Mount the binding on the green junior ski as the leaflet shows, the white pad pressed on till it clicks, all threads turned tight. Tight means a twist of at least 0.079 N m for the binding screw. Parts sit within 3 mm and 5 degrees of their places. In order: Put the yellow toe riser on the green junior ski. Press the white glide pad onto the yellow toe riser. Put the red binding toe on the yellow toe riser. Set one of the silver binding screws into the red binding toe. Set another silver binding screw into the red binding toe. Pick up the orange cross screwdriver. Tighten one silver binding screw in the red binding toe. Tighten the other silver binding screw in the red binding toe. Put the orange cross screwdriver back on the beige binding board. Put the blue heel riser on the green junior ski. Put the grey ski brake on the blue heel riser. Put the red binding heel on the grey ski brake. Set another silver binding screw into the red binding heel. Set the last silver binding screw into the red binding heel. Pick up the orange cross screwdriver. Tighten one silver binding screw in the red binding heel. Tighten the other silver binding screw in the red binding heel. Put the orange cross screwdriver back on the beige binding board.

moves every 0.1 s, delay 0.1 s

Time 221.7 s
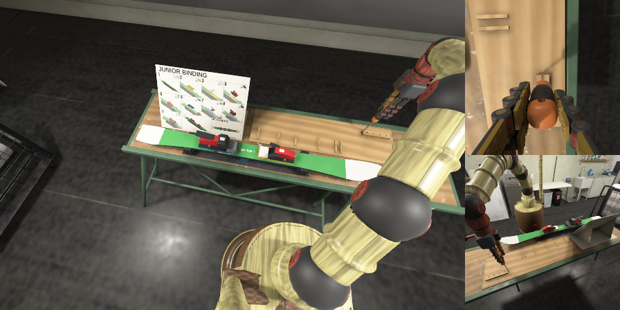C563 R661672392500600500520500598031e600571311

R495482499
R489472499
R482467498500499500500
R472464497500498500500
R463464496500498500500
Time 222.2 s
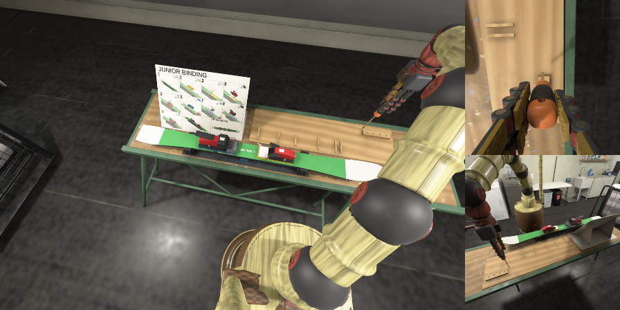C563 R656660392500600501519499598031e597566308

R456467495500498500500
R452472495499498500500
R449477495499498501500
R448480495499498501500
R448483495500498501500
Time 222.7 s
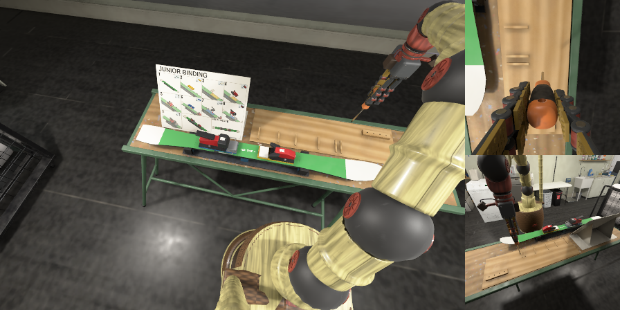C563 R632646390501600501515499599031e583552301

R447485494500498501500
R446486494500498501500
R446487495499498501500
R446489495499498501500
R446491495500498501500
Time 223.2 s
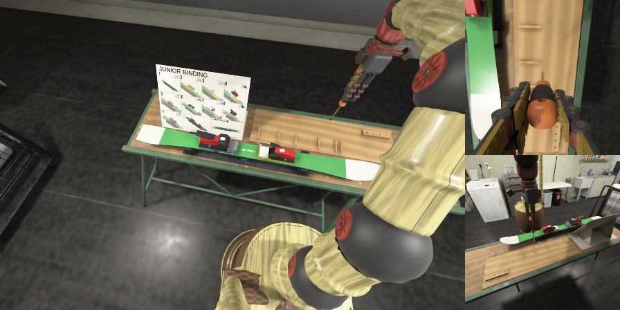C563 R604639388501600500512500599031e569542293

R446492495500497500500
R446492494
R446493494500498501500
R447493495500498501500
R447494495500498501500
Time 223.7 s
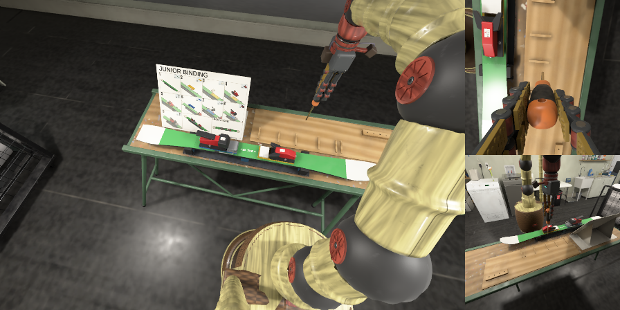C563 R576636385501600501508499600031e557537286

R447495495500498501500
R447496495500498501500
R447497494500498501500
R448498494500498501500
R448498494500497501500
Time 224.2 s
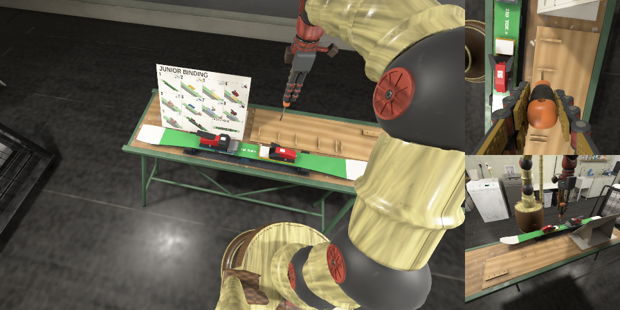C563 R547634383501600501504499600031e548535282

R448498495
R448499495500498501500
R448499495500498501500
R447500494500498501500
R447500494500498501500
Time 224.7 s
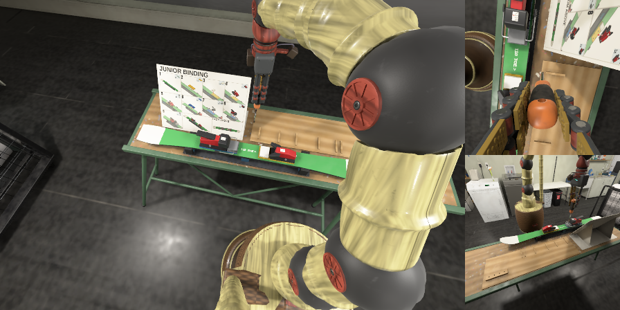C563 R518634381501600501500499600031e540535281

R448501494500498501500
R448502495500498501500
R448502495500497501500
R449503495
R453504494500498501500
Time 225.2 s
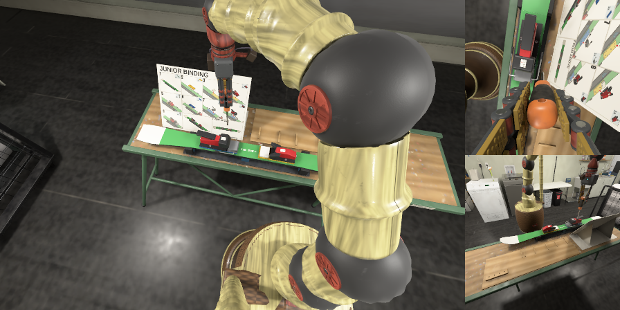C563 R490636378501600500496500600031e531538284

R464509495
R477513496
R491520497
R499523497
R502521498
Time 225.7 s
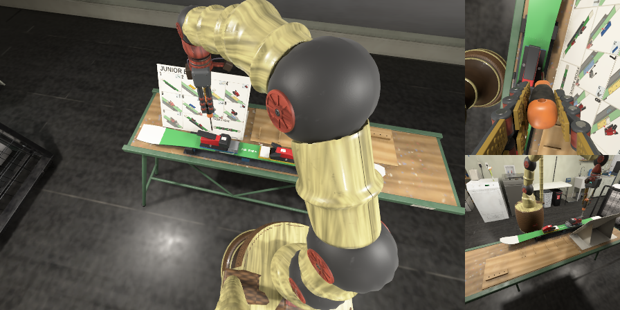C563 R476644377501600500494500600031e524541288

R501514498
R500507498
hold
R501499498
hold
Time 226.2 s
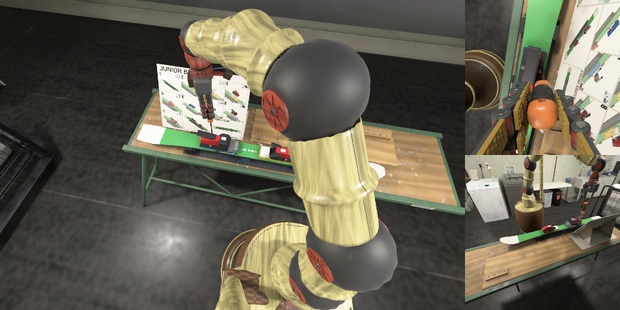C563 R476651376500600500494500600031e523543290

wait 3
R502498499
R503497498
R503497498
hold
hold
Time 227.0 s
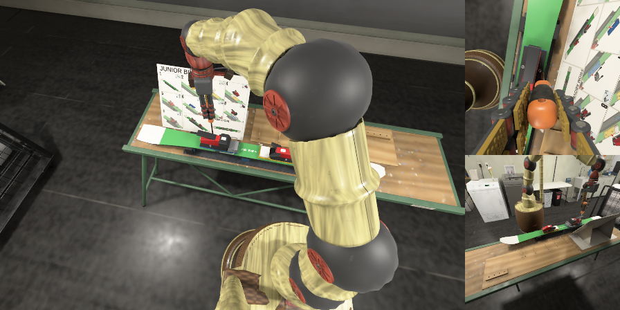C563 R476650376500600500494500600031e523542289

hold
R501499498500494500500
R500499496500488500500
R500499495500483500500
R500499494501479500500
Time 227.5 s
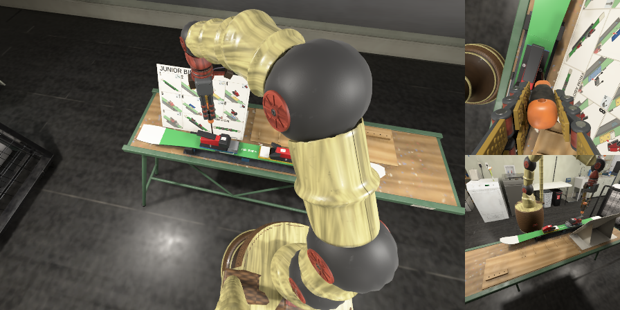C563 R476651376500600500483500599031e523542289

R500500495500480500500
R500500496500485499500
R500501498500492500500
R501502498500497500500
R502502498
